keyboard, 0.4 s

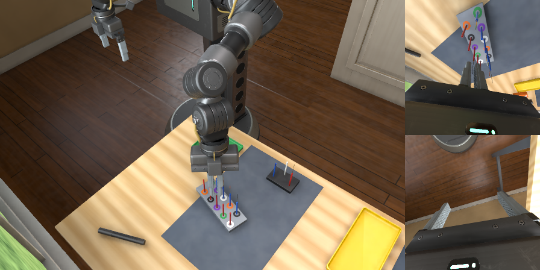R -327 618 954, 0 100 0, 68 0 -73, 110. L -6 713 454, 0 95 -31, 100 0 0, 8. Camera 812, -4 74 67, 100 5 0

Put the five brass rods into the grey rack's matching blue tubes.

L> x3
